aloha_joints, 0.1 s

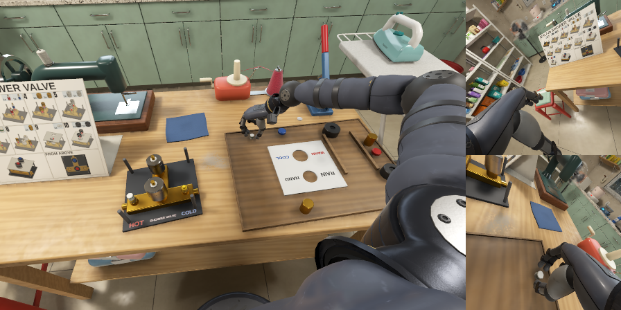R joints 82 66 -108 83 108 -30 -28, 573 -384 28, 0 0 -100, 85 53 0, 26, tips 15 26 124, 24 67 125, 6 67 125, -10 40 66, -21 39 59. L joints -36 63 86 133 86 -106 24, 291 466 314, 0 0 -100, -98 -18 0, 96, tips 15 12 123, 21 -106 124, 4 -106 125, -13 -107 122, -28 -104 102. Torso joints 641. Base. Head -30 50. Camera 117 -39 588, 56 -32 -77, -50 -87 0
[-0.635, 1.104, 1.504, 2.319, 1.501, -1.841, 0.412, 1.00, 0.015, 0.012, 0.123, 0.021, -0.106, 0.124, 0.004, -0.106, 0.125, -0.013, -0.107, 0.122, -0.028, -0.104, 0.102, 1.434, 1.151, -1.880, 1.446, 1.886, -0.528, -0.484, 0.27, 0.015, 0.026, 0.124, 0.024, 0.067, 0.125, 0.006, 0.067, 0.125, -0.010, 0.040, 0.066, -0.021, 0.039, 0.059, 0.641, 0.000, 0.000, 0.000, -0.525, 0.874]

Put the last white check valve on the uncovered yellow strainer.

[-0.635, 1.104, 1.503, 2.320, 1.500, -1.841, 0.412, 1.00, 0.015, 0.012, 0.123, 0.021, -0.106, 0.124, 0.004, -0.106, 0.125, -0.013, -0.107, 0.122, -0.028, -0.104, 0.102, 1.433, 1.151, -1.878, 1.445, 1.887, -0.528, -0.485, 0.25, 0.015, 0.029, 0.124, 0.024, 0.065, 0.125, 0.006, 0.065, 0.125, -0.010, 0.040, 0.066, -0.021, 0.039, 0.059, 0.641, 0.000, 0.000, 0.000, -0.524, 0.874]
